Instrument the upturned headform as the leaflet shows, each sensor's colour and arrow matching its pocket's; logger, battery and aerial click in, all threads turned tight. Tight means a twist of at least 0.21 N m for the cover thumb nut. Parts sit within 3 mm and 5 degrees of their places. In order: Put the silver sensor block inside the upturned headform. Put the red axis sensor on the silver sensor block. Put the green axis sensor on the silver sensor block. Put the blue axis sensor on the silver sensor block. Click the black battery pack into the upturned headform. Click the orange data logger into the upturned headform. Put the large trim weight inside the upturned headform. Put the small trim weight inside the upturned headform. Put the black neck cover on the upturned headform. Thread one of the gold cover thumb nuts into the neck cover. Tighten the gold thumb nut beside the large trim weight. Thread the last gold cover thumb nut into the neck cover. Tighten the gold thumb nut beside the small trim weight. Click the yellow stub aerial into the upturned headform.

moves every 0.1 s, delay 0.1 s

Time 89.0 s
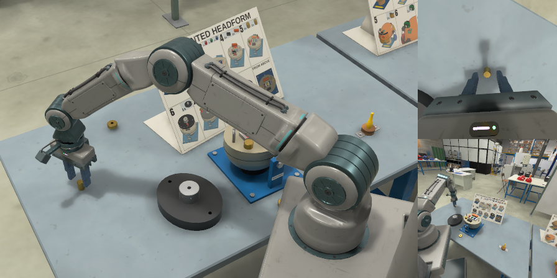C541 R414761504500600500415500553042e483653482

hold
R500501499
hold
hold
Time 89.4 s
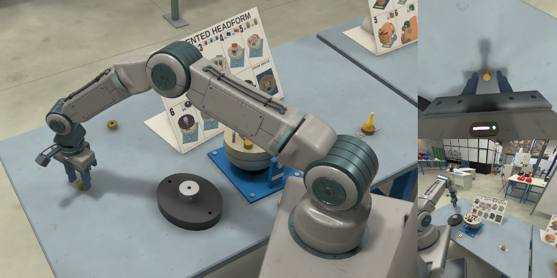C541 R414763504500600500416500555042e483654482

R500500500500500500460
R500500500500500500460
R500500500500500500479
hold
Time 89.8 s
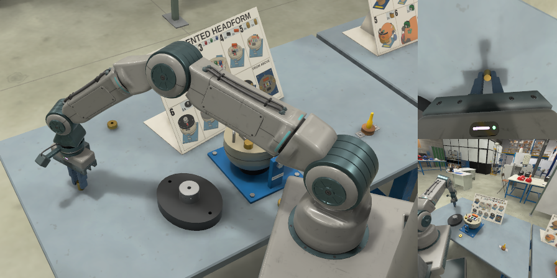C541 R414763504500600500416500555017e483654482

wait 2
R500497500
R502493501
R508487502
R516482505
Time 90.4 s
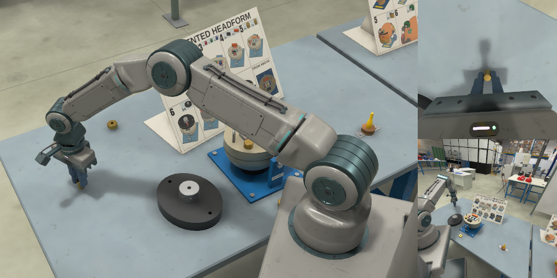C541 R414762504500600500416500555016e483653482

R530479509500499500500
R544479514
R554479516500499500500
R558479517
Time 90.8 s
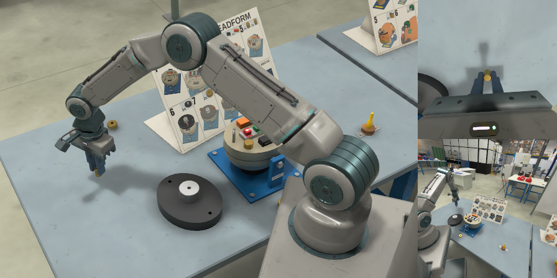C541 R432752509499600501416499554016e495635486

R558479517499499499500
R558479517499499499500
R558479517
R559478517500499500500
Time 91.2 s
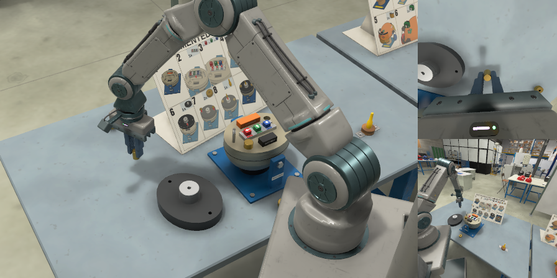C541 R454744516500600500415500553016e507623489

R559479517500498499500
R558479517
R558479517499499499500
R558479516499499500500
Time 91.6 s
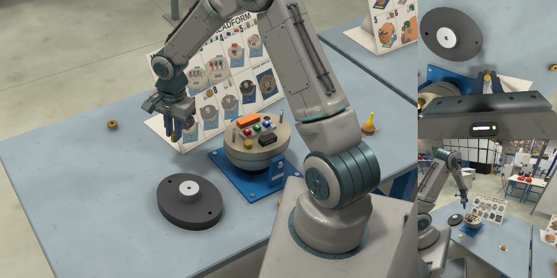C541 R479735523500600501414500551016e525611490

R558479516
R558480517500499500500
R558482517
R559486517500499499500
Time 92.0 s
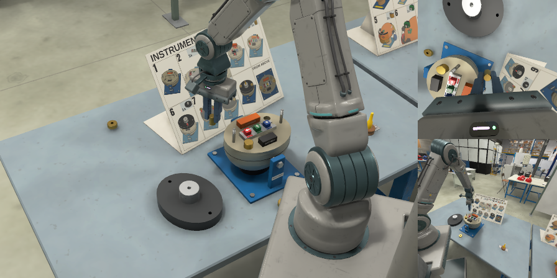C541 R504726531499600500413499549016e543603488

R559492517500499499500
R557497517500499500500
R550503515500499500500
R540509511
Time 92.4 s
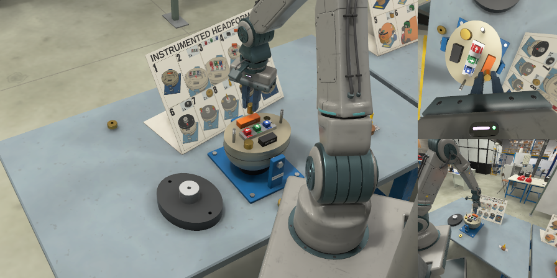C541 R529723538499600500412499548016e557599485

R524513507
R511513504
R504509501
R501504500
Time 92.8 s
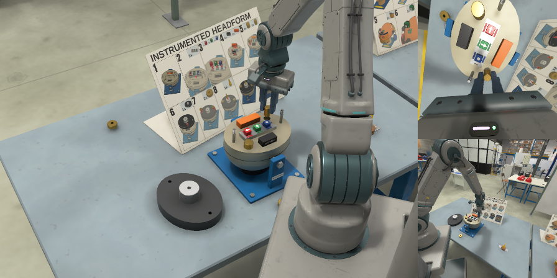C541 R538728541500600500412500548016e562601489

hold
hold
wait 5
R500501500
R499503500
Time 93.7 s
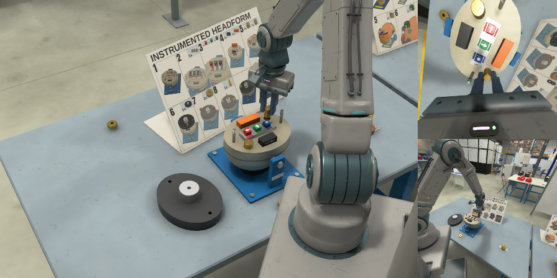C541 R538729541500600500412500548016e561602490

R499506501
R500508501
R500508500500499500500
R500507500
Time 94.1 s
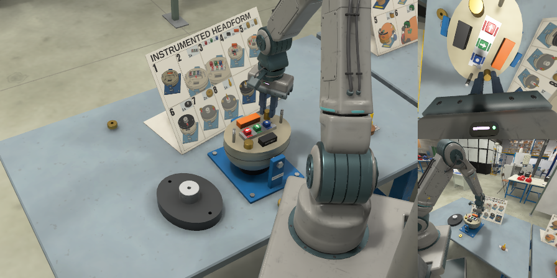C541 R538732541500600500412500548016e561603491

R500505500
R500504500
hold
hold
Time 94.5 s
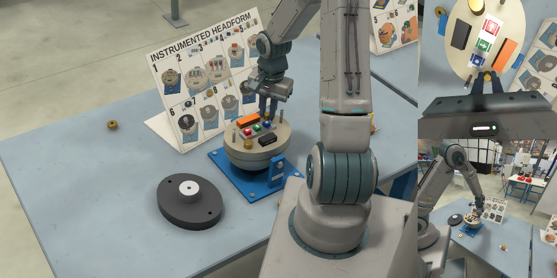C541 R538734541500600500412500547016e561604493

R500501500499500500510
R500501500500500500506
hold
hold
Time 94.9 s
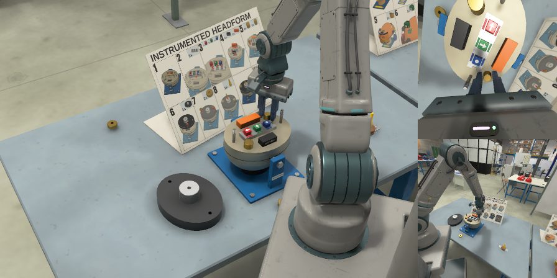C541 R538734541500600500412500547022e561605493

hold
hold
R500496500
R500491500
R500481500
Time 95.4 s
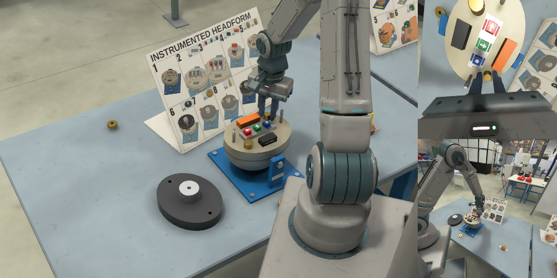C541 R538733541500600500412500547022e561604493

R500470500
R500456499
R498446498499501500540
R492444492499501500540
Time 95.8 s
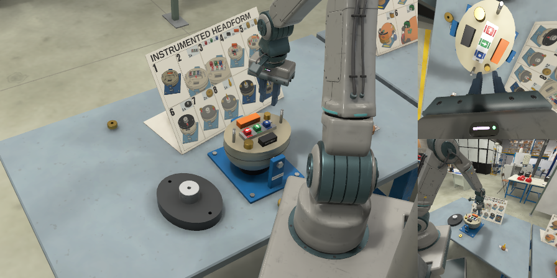C541 R538718541500600501412500547022e562598484

R484448485500501500540
R474456475500502500527
R466462466499503500500
R461469461499504500500
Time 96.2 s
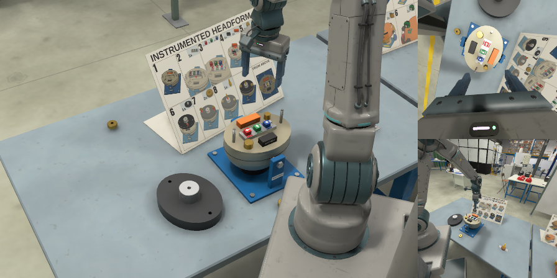C541 R528695531500600500413500550080e559589463

R459475460500504500500
R458487458500504500500
R458500458499504500500
R460517461499504500500
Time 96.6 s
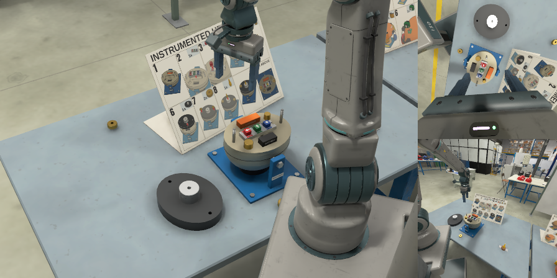C541 R512688515500600501416500555080e556587452

R464532465500504500500
R469544470500503501500
R473551475500502501500
R477555478500502500500
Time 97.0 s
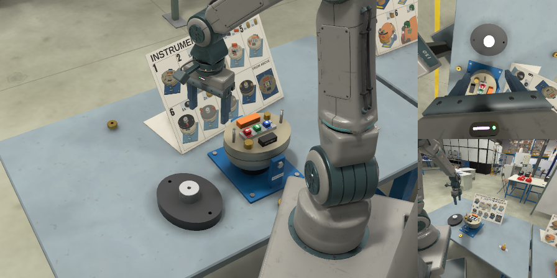C541 R497703500500600500419500559080e552588456

R478556479500502500500
R481556481500502501500
R485555485500502501500
R491552491
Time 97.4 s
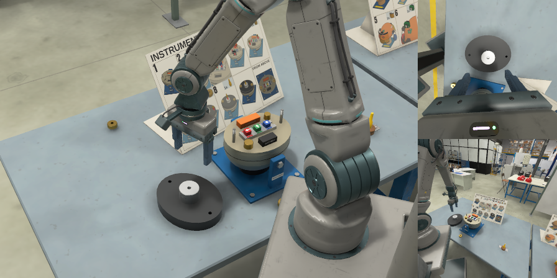C541 R489727492500600500421500561080e538595472

R496545496
R499533499
R500521500
R500511500
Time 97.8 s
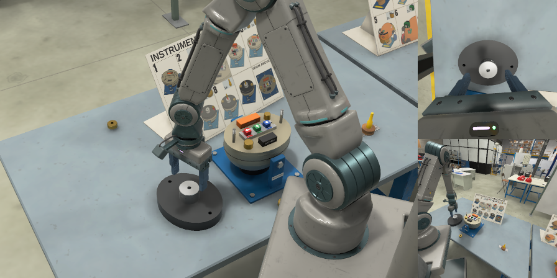C541 R487745490500600500422500562080e523605480

R500504500
hold
hold
R500500500
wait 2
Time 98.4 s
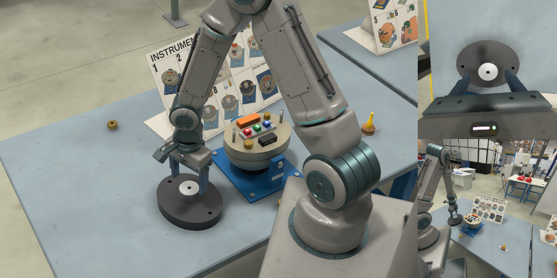C541 R487747490500600500422500562080e521607481

R500503501
R499508501
R499513501
R499517500
R500518501
